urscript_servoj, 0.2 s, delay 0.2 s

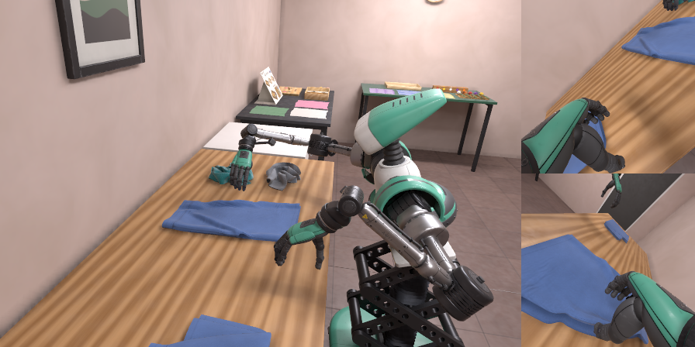R joints 102 38 -69 68 116 -80 -63, 635 -133 901, 7 11 -99, -1 99 11, 56, tips 15 11 124, 21 82 126, 4 82 125, -12 83 121, -28 85 109. L joints -35 69 87 122 95 -88 2, 400 434 966, 0 1 -100, -98 20 0, 75, tips 15 -2 124, 21 -92 125, 4 -92 125, -13 -92 122, -28 -94 108. Torso joints 120. Base. Camera 423 1252 1540, 10 -92 -39, -99 -12 3
servoj([1.7821, 0.6667, -1.2120, 1.1815, 2.0233, -1.3991, -1.0911]) # right
rq_move(107) # right
set_thumb([0.015, 0.011, 0.124]) # right
set_index([0.021, 0.082, 0.126]) # right
set_middle([0.004, 0.082, 0.125]) # right
set_ring([-0.012, 0.083, 0.121]) # right
set_little([-0.028, 0.085, 0.109]) # right
servoj([-0.6024, 1.2058, 1.5193, 2.1361, 1.6655, -1.5371, 0.0283]) # left
rq_move(55) # left
set_thumb([0.015, -0.002, 0.124]) # left
set_index([0.021, -0.092, 0.125]) # left
set_middle([0.004, -0.092, 0.125]) # left
set_ring([-0.013, -0.092, 0.122]) # left
set_little([-0.028, -0.094, 0.108]) # left
set_torso([0.120])
set_base([0.000, 0.000, 0.0000])

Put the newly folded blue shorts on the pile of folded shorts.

servoj([1.7806, 0.6698, -1.2107, 1.1804, 2.0254, -1.4005, -1.0951]) # right
rq_move(108) # right
set_little([-0.027, 0.085, 0.109]) # right
servoj([-0.6016, 1.2085, 1.5214, 2.1414, 1.6645, -1.5384, 0.0353]) # left
set_thumb([0.015, -0.001, 0.125]) # left
set_ring([-0.013, -0.093, 0.121]) # left
set_base([-0.001, 0.044, -0.0862])
